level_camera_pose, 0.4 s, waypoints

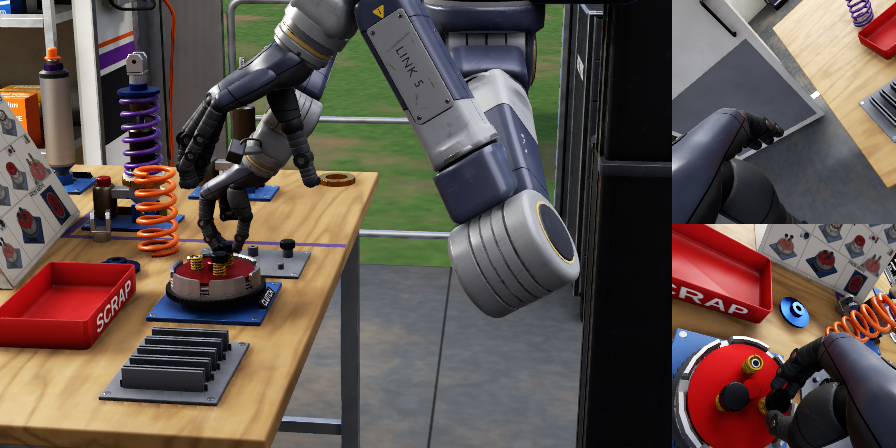R -169 514 1612, 0 100 0, -86 0 52, 17, tips 14 31 123, 24 63 125, 6 62 124, -10 40 63, -21 39 57. L -86 275 1088, 0 100 0, 99 0 -15, 96, tips 15 12 123, 21 -106 124, 4 -106 125, -13 -107 122, -28 -104 102. Base. Camera 603, 0 29 96, 100 1 0
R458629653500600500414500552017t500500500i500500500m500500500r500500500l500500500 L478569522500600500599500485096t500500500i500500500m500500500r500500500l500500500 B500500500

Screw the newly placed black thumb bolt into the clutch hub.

R458628653500600501487499599002t503519494i499491498m500492497r500500495l500500497
